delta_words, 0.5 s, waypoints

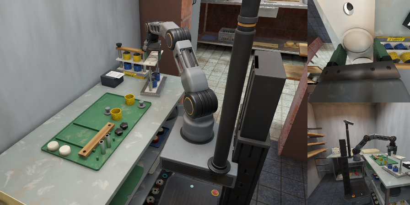R -17 548 1354, 0 100 1, -97 0 23, 71. Base. Camera 1575, -1 55 84, 100 2 0

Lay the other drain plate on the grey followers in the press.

R down 53 near 1 tipaway 0 close 8 B500500500
